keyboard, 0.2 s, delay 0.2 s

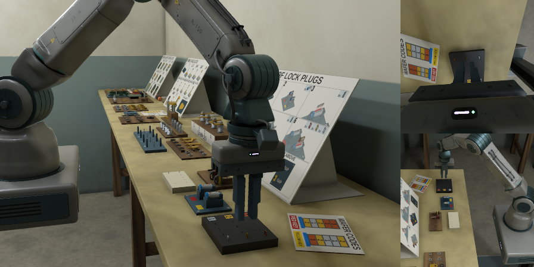R 78 271 622, 0 100 1, -96 0 -28, 12. Camera 331, 0 22 98, 100 0 0

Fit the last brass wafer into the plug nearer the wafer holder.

> f9
